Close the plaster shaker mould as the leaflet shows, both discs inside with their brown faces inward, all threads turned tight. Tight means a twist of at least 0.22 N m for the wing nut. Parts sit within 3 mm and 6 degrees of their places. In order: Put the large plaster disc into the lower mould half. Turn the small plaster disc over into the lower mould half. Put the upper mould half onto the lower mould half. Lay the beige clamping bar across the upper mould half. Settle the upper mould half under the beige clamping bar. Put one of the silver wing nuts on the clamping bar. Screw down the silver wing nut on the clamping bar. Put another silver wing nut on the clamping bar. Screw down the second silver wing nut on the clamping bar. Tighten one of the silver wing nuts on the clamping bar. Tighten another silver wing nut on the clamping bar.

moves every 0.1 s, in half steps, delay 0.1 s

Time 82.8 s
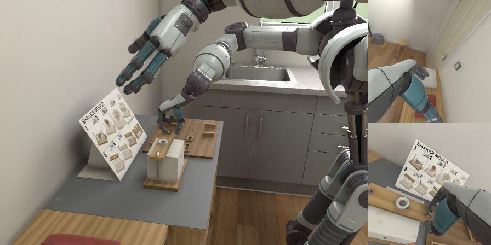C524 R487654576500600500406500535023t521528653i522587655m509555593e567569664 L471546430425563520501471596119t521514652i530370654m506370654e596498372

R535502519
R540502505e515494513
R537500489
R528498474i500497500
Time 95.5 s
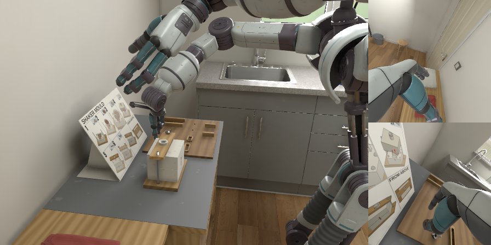C524 R470676611500600500518500598018t522531653i523586655m509554592e545562639 L471546431425563520501471596119t521514652i530370654m506370654e596498372

hold
R502498498500490500500
R506498498500478500500
R514496499500466500500
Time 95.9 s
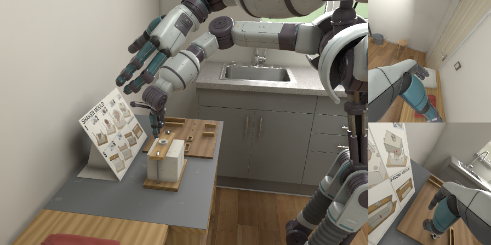C524 R470675611500600500513500599018t522531653i523586655m509554592e545561639 L470546430425563520501471596119t521514652i530370654m506370654e596498372

R520498500500458500500
R520496498500450500500e534492547
R522498498500446500500e540500553
R522500498498446500500
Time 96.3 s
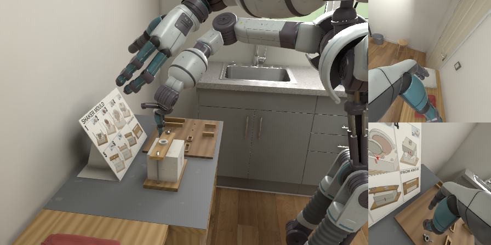C524 R474674611501600501479499598018t522531653i523586655m509554592e550558647 L471546430425563520501470596119t521514652i530370654m506370654e596498372

R522502498498446500500e544498554
R522502498498446502500e552510558
R522506498498446502500e548506552
R522504498498446502500
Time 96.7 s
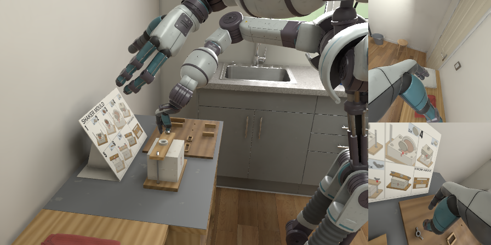C524 R479675610501600501442500581018t522531653i523586655m509554592e560558658 L471546430425563520501470596119t521514652i530370654m506370654e596498372

R522506498498446500500
R520508498498452500500e549512544
R516506499498458500500e549522542
R512506501498470502500
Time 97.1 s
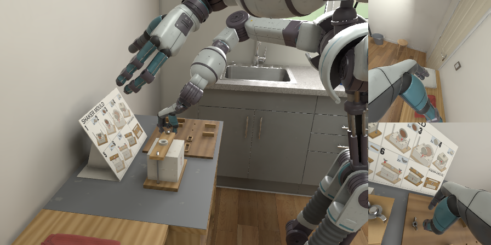C524 R484676609501600501416500554018t522531653i523586655m509554592e569557667 L471546430425563520501470596119t521514652i530370654m506370654e596498372

R506504500498484502500
R502504500500492500500
hold
hold
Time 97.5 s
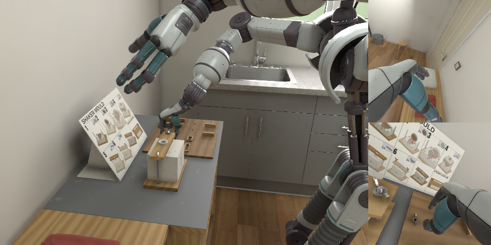C524 R485677609500600501410500543018t522531653i523586655m509554592e574559671 L471546431425563520501471596119t521514652i530370654m506370654e596498372

hold
hold
hold
hold
R502498498500510500500
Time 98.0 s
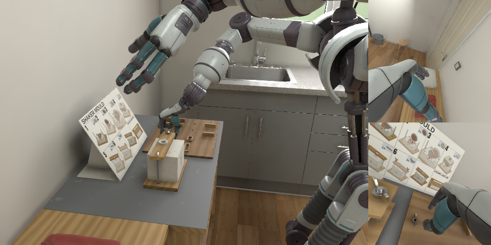C524 R485677609500600501410500543018t522531653i523586655m509554592e574559671 L471546431425563520501471596119t521514652i530370654m506370654e596498372

R502498496500520500500
R504496494500532500500
R505496492500544500500
R507494491500550500500
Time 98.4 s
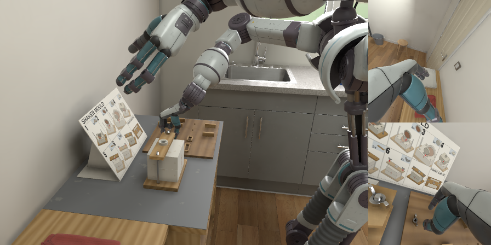C524 R485676609500600500417500555018t522531653i523586655m509554592e572560669 L471546431425563520501471596119t521514652i530370654m506370654e596498372

R507496490500554500500e462512467
R507498489500556498500
R507500489502556498500
R507500489502554498500
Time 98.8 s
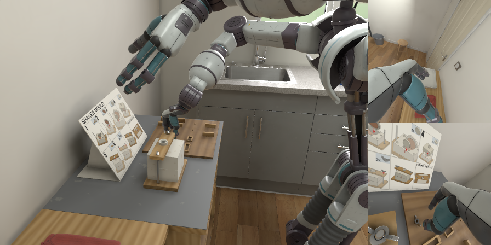C524 R487675607500600499445501583018t522531653i523586655m509554592e565563663 L471546431425563520500471596119t521514652i530370654m506370654e596498373

R507502491500554498500
R507504490500556498500
R507506490502554498500
R505504490502550500500
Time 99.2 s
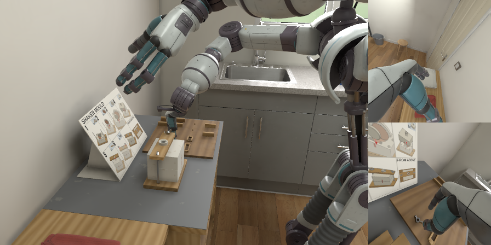C524 R489676605500600499483501599018t522531653i523586655m509554592e559569656 L471546431425563520501471596119t521514652i530370654m506370654e596498372

R505504492500542500500
R502504496500530498500
R502504496500516498500
R502502498500508500500
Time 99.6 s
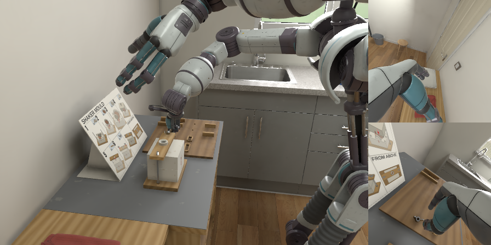C524 R489677603500600499514501599018t522531653i523586655m509554592e556574652 L471546430425563520501471596119t521514652i530370654m506370654e596498372

R500500500500504500500
hold
hold
hold
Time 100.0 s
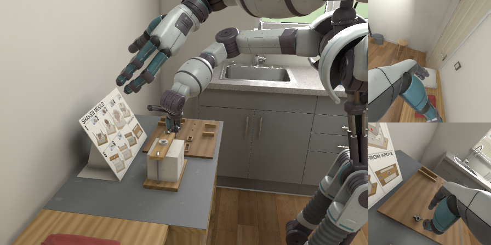C524 R490677603500600499518501598018t522531653i523586655m509554592e555575651 L471546431425563520501471596119t521514652i530370654m506370654e596498372

R500514500t500503500i500497500
R500528500502500500500t500505500i500495500
R500534500i500495500
R500532500t500504500i501495500
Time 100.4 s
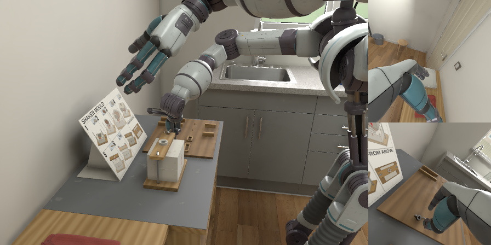C524 R490681603500600500518500598013t522535653i523583655m509554592e555576650 L471546431425563520501471596119t521514652i530370654m506370654e596498372

R500532500t500504500i501495500
R500530500i500495500
R500518500t499504500i500495500
R500506500500502500500t499504500i500495500
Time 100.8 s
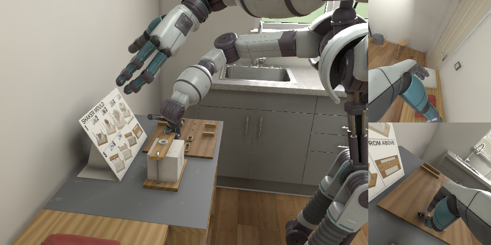C524 R490687603500600500518500598006t522539653i524576655m509554592e554580648 L471546431425563520501471596119t521514652i530370654m506370654e596498372

Rt500504500i501495500
Rt500504500i501494500
Rt500504500i501494500
Rt500504500i501494500
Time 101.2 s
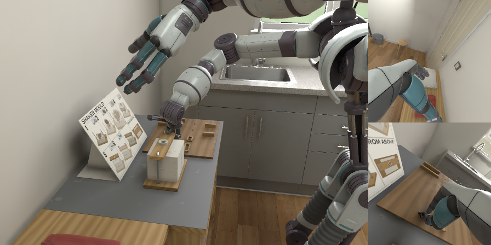C524 R490688603500600500519500598000t521544653i525570656m509554592e554581648 L471546430425563520501471596119t521514652i530370654m506370654e596498372

Rt500505500
Rt500506498i501492497
Rt502520492i503478490m500500497
Rt504533484i506466482m500499496
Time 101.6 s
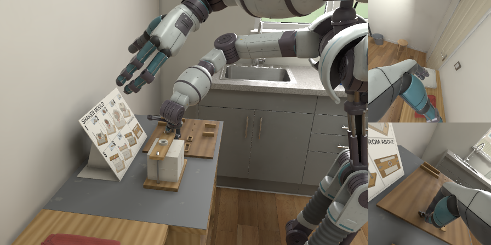C524 R490687603500600500519500598000t521547653i525566655m509554592e554581648 L471546431425563520501471596119t521514652i530370654m506370654e596498372

Rt506537482i508463480m500500496
Rm500500496
Rt506535483m500500496
Rm500500496
